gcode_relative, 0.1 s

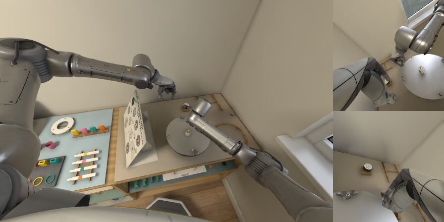R 673 -125 978, 1 0 -100, 94 -34 1, 5, tips 16 36 134, 17 64 136, 7 49 68, -11 46 61. L 635 80 1155, 0 0 -100, -48 87 0, 24, tips 14 -23 135, 17 -79 136, 7 -47 80, -11 -44 71. Base. Camera 135 12 1628, 65 9 -76, 14 -99 0

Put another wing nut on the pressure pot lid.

T1 G91 G1 X-15.5 Y16.5 Z2.9 A-0.1 B0.0 C3.6 S0.0
T2 G91 G1 X0.0 Y0.0 Z0.0 A0.0 B0.0 C0.0 S23.4
